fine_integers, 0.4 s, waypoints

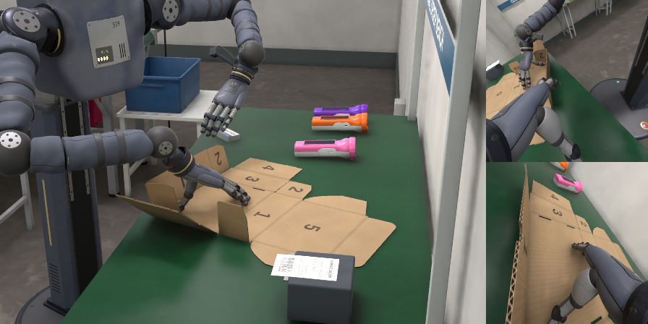R 468 -49 756, 2 2 -100, 45 89 3, 96, tips 19 -38 105, 25 131 110, 5 147 108, -15 131 110, -37 122 87. L 267 233 847, -24 -5 -97, -26 97 1, 96, tips 15 37 106, 21 -129 107, 4 -130 108, -12 -131 105, -31 -125 83. Base. Camera 1456 -1182 1478, -57 73 -37, 79 61 -1
46819,-4856,75615,7184,30433,385,9600,1950,-3789,10455,2467,13097,10978,506,14739,10793,-1500,13108,11029,-3659,12211,8706,26728,23299,84687,3828,-28655,305,9600,1458,3689,10594,2111,-12945,10685,399,-13031,10799,-1232,-13115,10451,-3104,-12497,8348,0,0,0

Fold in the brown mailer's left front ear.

47028,-5453,73815,7241,30594,-33,9600,1537,-3654,10662,2376,12908,11159,506,14734,10797,-1718,12656,11368,-3654,12219,8702,25937,22688,79687,5939,-30058,-1167,9600,1438,3777,10459,2100,-12998,10627,395,-13118,10779,-1254,-13247,10326,-3099,-12462,8369,-8,0,5
